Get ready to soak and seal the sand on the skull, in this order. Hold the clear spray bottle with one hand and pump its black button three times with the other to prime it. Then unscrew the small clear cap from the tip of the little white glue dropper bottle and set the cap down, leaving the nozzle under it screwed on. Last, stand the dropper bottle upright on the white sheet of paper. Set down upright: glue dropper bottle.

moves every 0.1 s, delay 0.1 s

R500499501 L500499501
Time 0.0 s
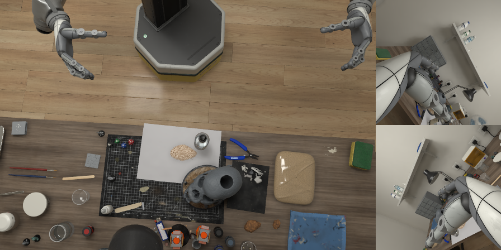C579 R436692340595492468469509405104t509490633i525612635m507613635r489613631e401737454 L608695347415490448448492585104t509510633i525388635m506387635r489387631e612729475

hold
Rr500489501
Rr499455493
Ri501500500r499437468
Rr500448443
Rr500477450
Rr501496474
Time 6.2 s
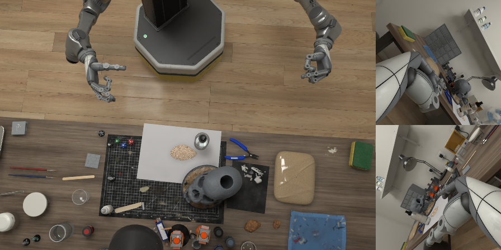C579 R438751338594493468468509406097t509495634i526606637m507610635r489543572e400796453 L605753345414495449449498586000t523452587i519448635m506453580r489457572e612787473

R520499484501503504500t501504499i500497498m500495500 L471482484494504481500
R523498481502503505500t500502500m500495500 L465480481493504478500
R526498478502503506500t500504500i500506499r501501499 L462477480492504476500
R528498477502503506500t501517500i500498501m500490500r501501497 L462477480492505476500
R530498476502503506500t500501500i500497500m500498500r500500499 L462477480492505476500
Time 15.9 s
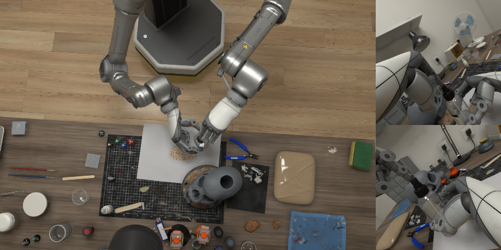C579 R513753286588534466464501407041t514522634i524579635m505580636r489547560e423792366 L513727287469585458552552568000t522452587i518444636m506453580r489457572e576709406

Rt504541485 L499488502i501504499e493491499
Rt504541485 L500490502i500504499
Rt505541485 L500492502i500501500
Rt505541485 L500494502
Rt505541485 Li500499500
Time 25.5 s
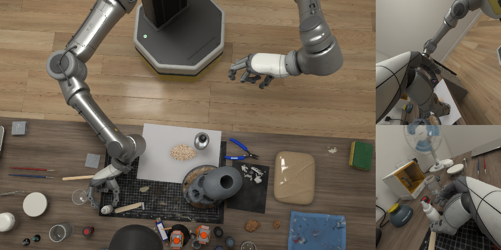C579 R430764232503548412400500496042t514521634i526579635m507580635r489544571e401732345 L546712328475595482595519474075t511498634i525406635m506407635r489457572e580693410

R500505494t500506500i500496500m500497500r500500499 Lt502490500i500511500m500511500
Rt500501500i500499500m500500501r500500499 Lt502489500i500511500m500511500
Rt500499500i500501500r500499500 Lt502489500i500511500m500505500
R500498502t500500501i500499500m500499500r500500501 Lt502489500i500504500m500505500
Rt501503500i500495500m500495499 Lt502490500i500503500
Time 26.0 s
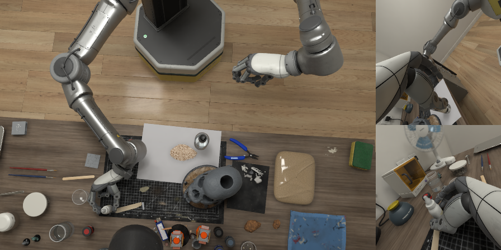C579 R430766228504548412400500496038t514524634i526577635m507579636r489543571e404731343 L546712328475595482595520474043t513482634i525423635m506424635r489457572e580693410

Rt501505500i500495500m500494500 Lt500498500i500502500m500504500r500500499
Rt501505500i500495500m500495500 Li500501500m500501500
Ri500495500m500495500 Lt500499500i500501500
Rt501504500i500495500m500495500 Lm501500500
Rt500501500i500497500m500495500 Lt501492499i500503500m500503499r500500499
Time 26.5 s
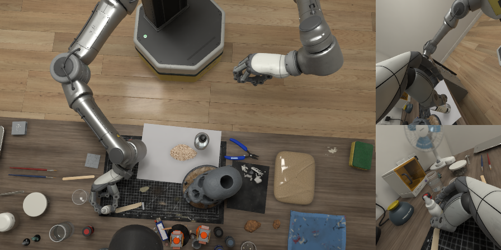C579 R430766228504548412400500496026t515529634i526571635m507571635r489543571e404732343 L546712328475595482595520474033t514476634i525426635m506427635r489457571e580693410

Rt500502500i500499500m500499500 Lt500498500i500499500m500499500r500500501
Rt501508498i499497499m500498499r500500498 Lt500497500i500501500m500501500r500500501
Rt501514496i499494498m500496497r500500497 Lt500502500i500499500m500498500
Rt501515496i499493498m500494497r500500497 Lt500501500m500499500
Rt501514496i499492497m500493497r500500497 Li500499500
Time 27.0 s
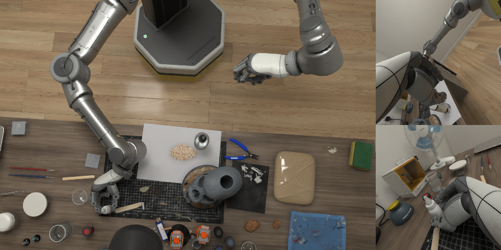C579 R430766228504548412400500496022t515531634i525569636m507570635r489544570e404732343 L546712328475595482595520474027t515471634i525427635m507428635r489457571e580693410

Rt501514497i499492498r500500497
Rt501514496m499493498r500500497
Rt501514496r500500497
Rt501514496r500501497
R500496501t501514496r500501497
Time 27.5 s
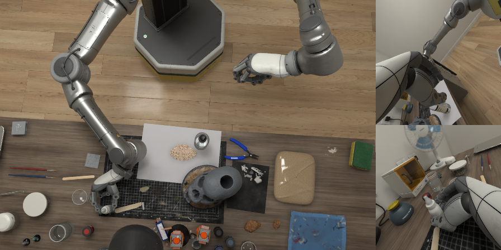C579 R430766228504548412400500496021t515531634i526568635m507569635r489544565e404732343 L546712328475595482595520474029t515472634i525426635m507427635r489457571e580693410

R500488501t501514497r500501497e503491497 L500500504
R501479503t501514497r500501498e502482497 L501501505501500501500
R507473511500497500500t501514496 L502501506
R514473520501494500500t501514496r500502499 L502502506501501501500
R524481533502489501500t501514496 L502502506
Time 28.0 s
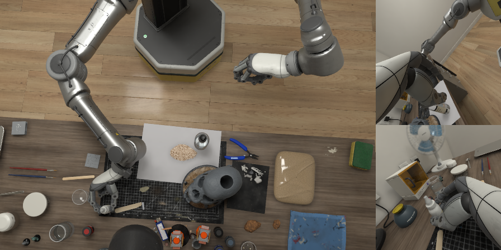C579 R432759230505548412400500494022t515531634i526568635m506569635r489545561e402724343 L547712329475595483594521474029t515472634i525426635m507427635r489457571e581694410

R534491543502485502500t501514496 L502502506501500501500
R538496548502483502500t501514496 L503503507502500501500
R540497550502483501500t501514496 L504503507502501501500
R540497550502482501500t501514496 L504504507502501501500
R539498550502482501500t501514496 L504504507502500501500
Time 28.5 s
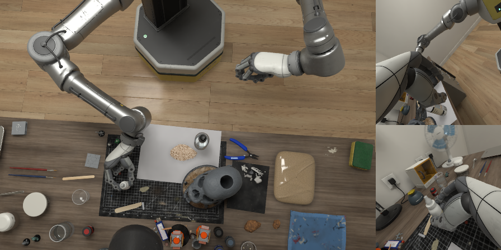C579 R450754252526550417405498469021t515531634i526568635m506569635r489547560e394709350 L548714331473595486594523474029t515472634i525426635m507427635r489457571e583696410

R539498550503482502500t500514496 L504504508502500501500
R540497550503482502500t500514496 L505505508503501501500
R541497549502482501500t500514496 L505505509503501501500
R542497548502481501500t500514496 L505506509503501502500
R543496547503479502500t500514496 L506507508503500502500
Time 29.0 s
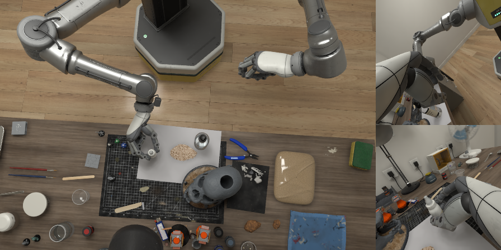C579 R472754279548554431420496440021t515531634i526568635m506569635r489547560e393697355 L551717334471595491593526474029t515472634i525426635m507427635r489457571e586699411

R544496545503478502500t500514496 L504507508503500501500
R545496544503477502500t500514496 L503507508502501501500
R546495542503475502500t500514496 L502508507502501501500
R548495540503474502500t500514496 L501508505e502503501
R549494538503473502500t500514496 L500508504501500501500e502500501
